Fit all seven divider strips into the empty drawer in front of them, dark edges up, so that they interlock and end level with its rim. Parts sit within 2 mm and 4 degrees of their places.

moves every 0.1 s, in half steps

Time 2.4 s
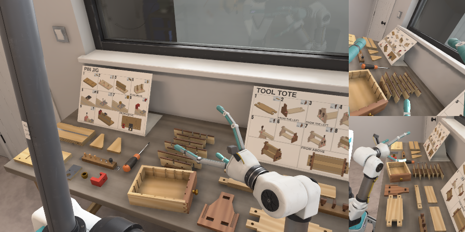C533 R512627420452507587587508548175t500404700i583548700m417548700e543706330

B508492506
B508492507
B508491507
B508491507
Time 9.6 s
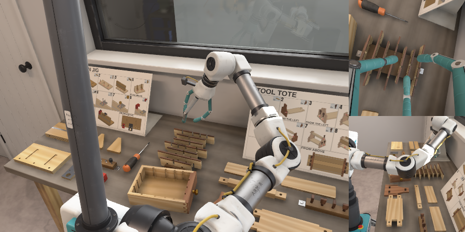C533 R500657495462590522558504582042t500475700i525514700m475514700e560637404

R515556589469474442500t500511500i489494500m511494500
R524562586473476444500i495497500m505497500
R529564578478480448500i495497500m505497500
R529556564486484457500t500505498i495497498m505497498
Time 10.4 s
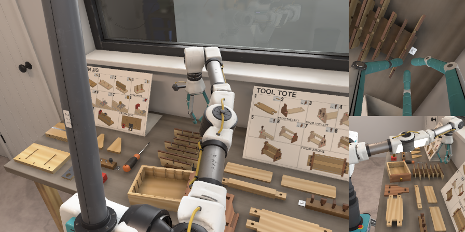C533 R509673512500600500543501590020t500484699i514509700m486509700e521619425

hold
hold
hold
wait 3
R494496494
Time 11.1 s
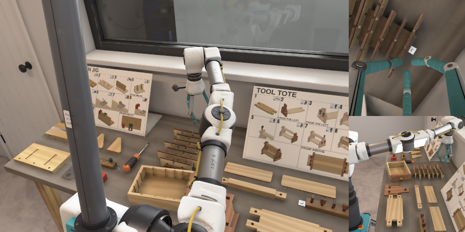C533 R509673512500600500543500590020t500484699i514509700m486509700e520619425

hold
hold
hold
hold
R485522495
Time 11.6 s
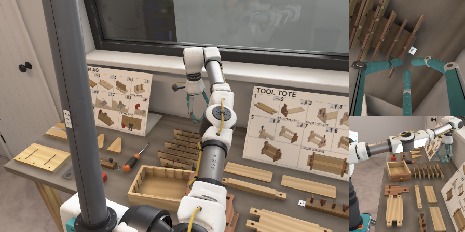C533 R509673512500600500543500590020t500484699i514509700m486509700e521619425

R473544493500498500500
R466564495
R469570495
R478564495
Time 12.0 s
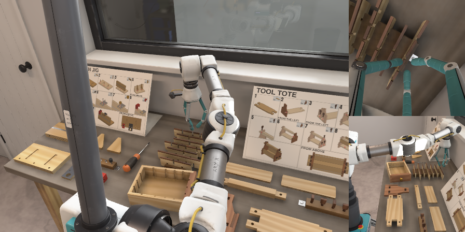C533 R504682511500600500542500591020t500484699i514509700m486509700e523624425

R488554496t500502500i497498500m503498500
R493540497t500505500i495497500m505497500
R496528498i495497500m505497500
R496518498t500505500i495497500m505497500
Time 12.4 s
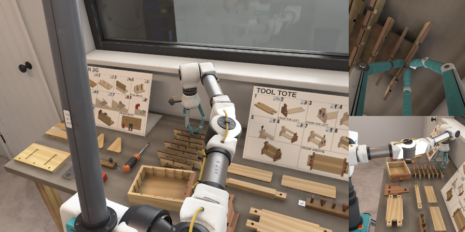C533 R504689511500600500542500591011t500488699i510506700m490506700e524629425

Rt500505500i495497500m505497500
R498504497t500499500i495497500m505497500
Rt500499500i500499500m505496500
Rt500506498i495496497m505496497
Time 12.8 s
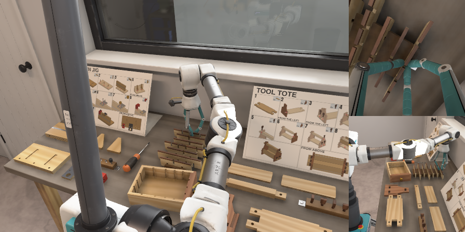C533 R504690511500600500542500591005t500488700i506504700m495504701e525630425

Rt500512496i490493495m508494495
Rt500514495i485491493m511492493
Ri487491494
Rt500511496
hold
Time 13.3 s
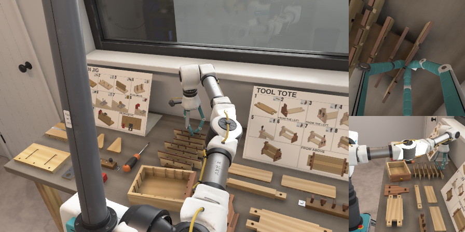C533 R504690511500600500542500591001t500491699i504504699m496504699e525630425

R497496499
hold
hold
hold
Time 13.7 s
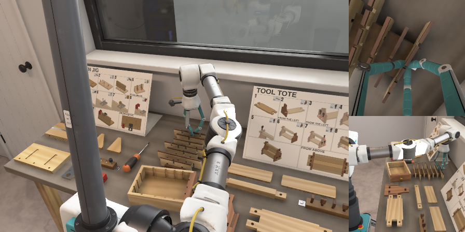C533 R504690511500600500542500591001t500491699i504504699m496504699e525630425

Ri489490494m511491495
hold
hold
R498496497
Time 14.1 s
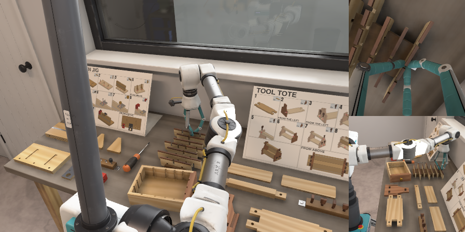C533 R504690511500600500542500591001t500491699i505503699m496503699e524630425

R498492497
R498476497
R496456498
R495424496
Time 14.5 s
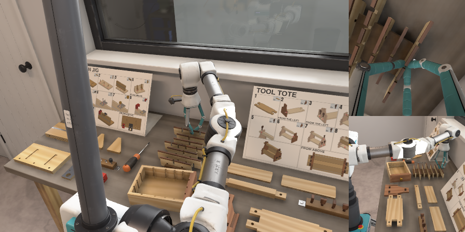C533 R504688511500600500542500591001t500491699i505503699m496503699e524628425

R492402486
R479404457500498500500
R463422424500494500500
R449452393500492500500i489489495m510491495
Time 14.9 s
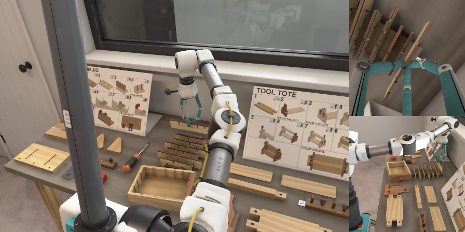C533 R500673505500600500541500591001t500491699i505503699m496503699e527622423

R442474374500490500500e595496461
R435490362498490501500e591480454
R433496358498490501500e580462451
R431500355496490500500e565464456
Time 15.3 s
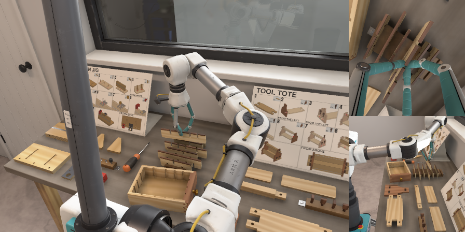C533 R491671485501600502536498593001t500490699i504503699m495503699e542620416

R431502355496490500500e553472461
R431502355497490502500
R432500357497490502500
R434500360497490502500i490489494
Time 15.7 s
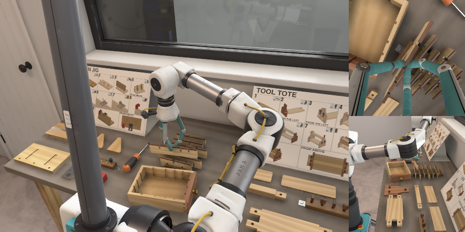C533 R481671463500600501531499595001t500490699i504503699m495503699e550616410

R435504366497490502500
R445512386
R456520412497494499500
R473518444
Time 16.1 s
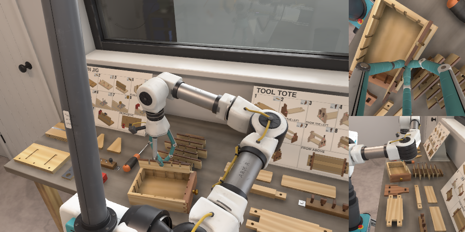C533 R473673446500600500527500596001t500490699i505502699m496503699e552617409

hold
hold
R495500496
hold
hold
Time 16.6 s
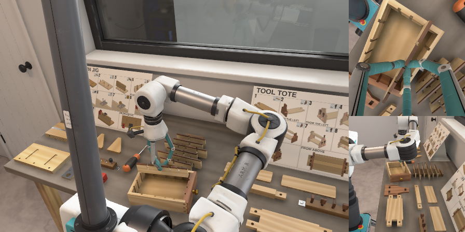C533 R472674443500600500526500596001t500490699i505502699m496503699e552617409

hold
hold
hold
R497500502i490488494m509492496
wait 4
R502500499497502502500
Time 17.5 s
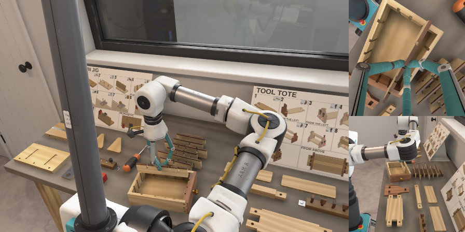C533 R471674444500600500526500596001t500490699i505502699m496503699e551617409

R503502501494504501500
R505506501494504501500
R503510501
R500512500
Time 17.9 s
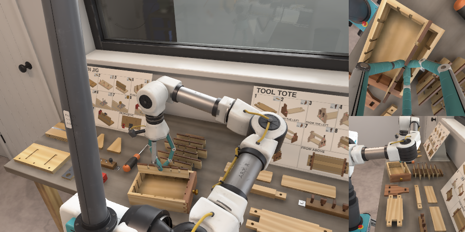C533 R472675444499600497528503596001t500490699i505502699m496503699e552619409

R497512499
R497512499
R497512499
R497512499
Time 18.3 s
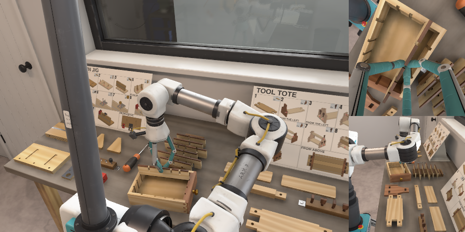C533 R472678444499600497528503596001t500490699i505502699m496503699e552620409

R497512499
R497510499m508492496
R496510498
hold
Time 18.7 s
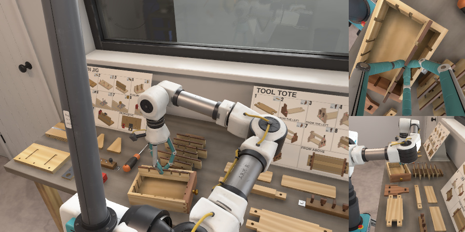C533 R472679444499600497528503596001t500490699i505502699m495503699e552621409

hold
R497500499
hold
hold
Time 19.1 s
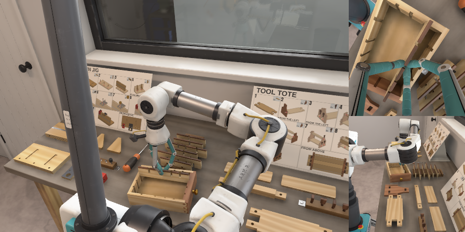C533 R472680444499600497528503596001t500490699i505502699m495502699e552622409

R497496499
hold
R497500499
R497508499
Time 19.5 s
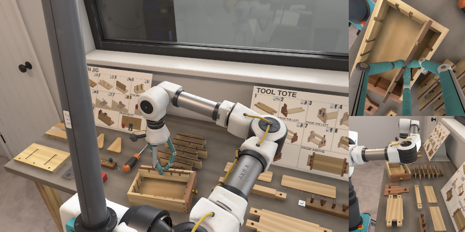C533 R472680444499600497528503596001t500490699i505502699m495502699e552621409

R497516499
R497520499
R497522499
R497524499
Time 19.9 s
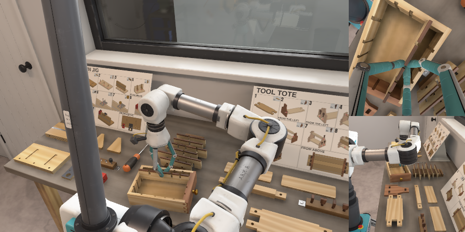C533 R472683444499600497528503596001t500490699i505502699m495502699e553623410

R497524499
R499522498
R499520498
R499516498t500509497i493491496m505493497
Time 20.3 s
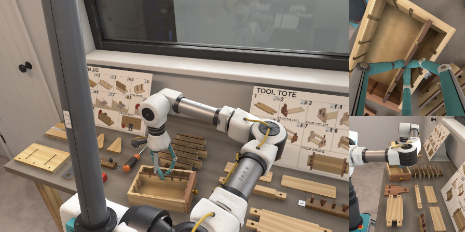C533 R472687444499600497528503596001t500490699i505502699m495502699e553625410

R497512499t500503499i498497499m502498499
Rt500499500i501500500m499500500
Rt500499500i501501500m499501500
Rt500499500i502501500m498501500
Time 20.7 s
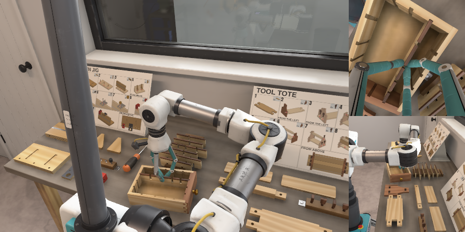C533 R472689444499600497528503596005t500487699i506503700m494504699e553626410

Rt500499500i502501500m498501500
Rt500497500i504501500m496502500
Rt500497500i503501500m497501500
Ri504502500m496502500
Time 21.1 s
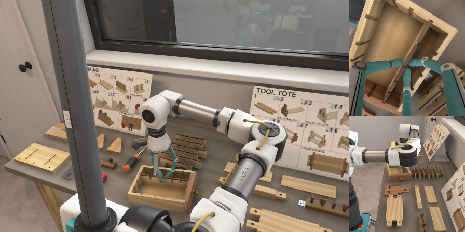C533 R472689444499600497528503596012t500484699i510505700m490505699e553626410

Rt500501500i503502500
Rt500502500i502502500
Rm499501500
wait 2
R497474499t500498500i502501500m498501500e502484496
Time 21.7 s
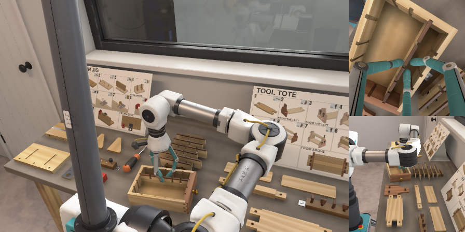C533 R472689444499600497528503596015t500486699i512507700m488507700e553626410

R500452504e501470495
R514436531500502500500
R531438566500506500500
R550458601502510499500
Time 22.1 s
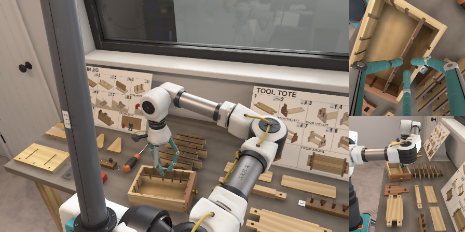C533 R473682446499600497529503596019t500484699i514508700m486508700e553621409

R560476622502512499500
R566490631503512498500
R568496634505512497500
R567500633506512499500
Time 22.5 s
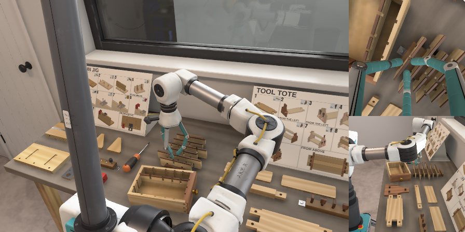C533 R484678467499600497535503594020t500484699i514508700m486508700e550620411

R566506628506512499500
R554516605506512499500
R542526580
R522522548
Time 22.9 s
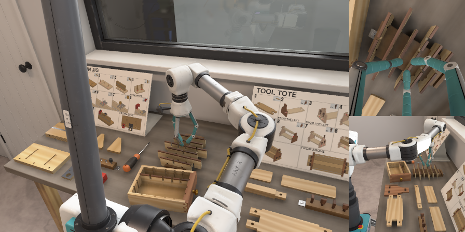C533 R494680485499600499541501591020t500484699i514508700m486508700e546621414

hold
R502504508
hold
hold
